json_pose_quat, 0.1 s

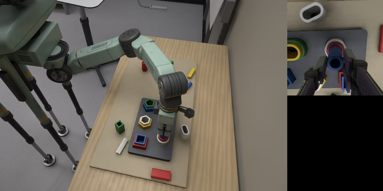R 738 -224 131, 0 0 -100, -7 -100 0, 26. Base. Camera 724 -618 820, -10 61 -79, 98 17 0
{"arm": {"position": [0.738, -0.224, 0.131], "rotation": [0.001, 0.999, -0.036, -0.001], "gripper": 0.026}, "base": [0.000, 0.000, 0.000]}

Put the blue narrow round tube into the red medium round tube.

{"arm": {"position": [0.738, -0.224, 0.126], "gripper": 0.017}}
